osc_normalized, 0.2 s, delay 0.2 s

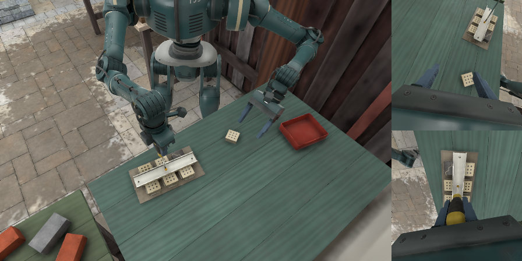R 560 -15 169, 0 0 -100, 68 73 0, 28. L 426 283 135, 44 -45 -77, -72 -70 0, 80. Base. Camera 964 131 837, -59 -5 -81, -8 100 0

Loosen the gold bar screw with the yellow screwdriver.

[0.001, 0.001, -0.030, 0.001, 0.001, -0.034, 1.00, 0.000, 0.000, 0.000, 0.000, 0.000, 0.000, -0.45, 0.000, 0.000, 0.000]
